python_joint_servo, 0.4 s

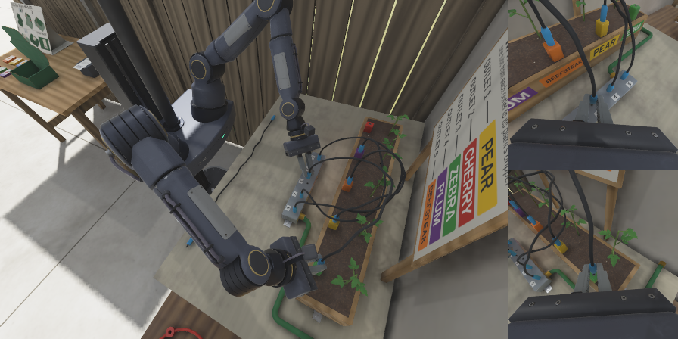R joints 5 49 -24 62 50 55 -92, 696 -278 185, 50 50 -71, 71 -71 0, 13. L joints 2 49 15 104 4 -4 -50, 566 15 94, 50 -50 -71, -70 -71 1, 13. Torso joints 528. Base. Camera 679 -437 769, -35 46 -81, 87 48 -10
right.servo_j([0.082, 0.860, -0.413, 1.074, 0.875, 0.953, -1.600])
right.gripper.move(0.013)
left.servo_j([0.039, 0.857, 0.257, 1.817, 0.072, -0.069, -0.873])
left.gripper.move(0.013)
torso.move(0.528)
base.move(0.000, 0.000, 0.000)

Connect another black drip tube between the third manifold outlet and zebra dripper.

right.servo_j([0.105, 0.891, -0.386, 1.096, 0.895, 0.909, -1.649])
right.gripper.move(0.000)
left.servo_j([0.083, 0.926, 0.282, 1.810, 0.036, -0.126, -0.890])
left.gripper.move(0.000)
